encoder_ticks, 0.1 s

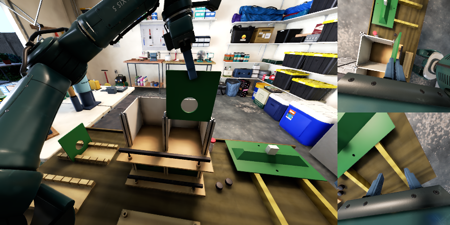R joints 98 63 -108 68 -83 81 16, 503 -497 155, 0 0 -100, -20 -98 0, 57. L joints 119 28 -75 79 -61 102 -15, 446 75 501, 7 -33 -94, -98 -20 0, 3. Torso joints 488. Base. Head 19 31. Camera 115 30 569, 81 28 -51, 33 -94 0
3158,2769,823,2827,1106,2972,2224,57,3401,2366,1196,2950,1354,3209,1879,3,488,0,0,2048,2268,2396

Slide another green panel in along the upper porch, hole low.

3158,2769,823,2827,1106,2972,2225,57,3395,2372,1195,2963,1351,3203,1882,0,488,0,0,2048,2268,2396
